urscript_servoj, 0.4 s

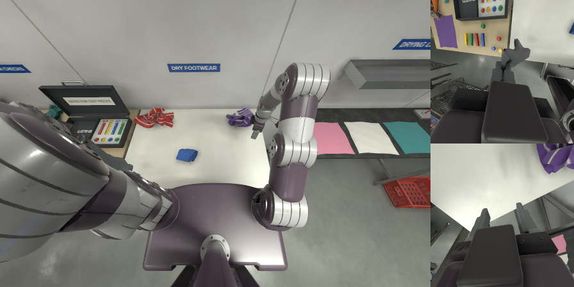R joints 5 50 -12 113 0 28 -75, 471 -226 1013, 1 0 -100, 94 -35 1, 60. L joints 57 -10 -6 135 2 34 -69, 238 453 1271, 27 38 -89, -11 -90 -42, 8. Torso joints 828. Base. Head 0 60. Camera 8 0 1687, 50 0 -87, 0 -100 0
servoj([0.0921, 0.8787, -0.2153, 1.9715, -0.0002, 0.4964, -1.3096]) # right
rq_move(92) # right
servoj([0.9975, -0.1810, -0.0969, 2.3542, 0.0390, 0.5866, -1.1971]) # left
rq_move(234) # left
set_torso([0.828])
set_base([0.000, 0.000, 0.0000])
set_head([0.0003, 1.0477])

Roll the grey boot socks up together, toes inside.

rq_move(232) # left
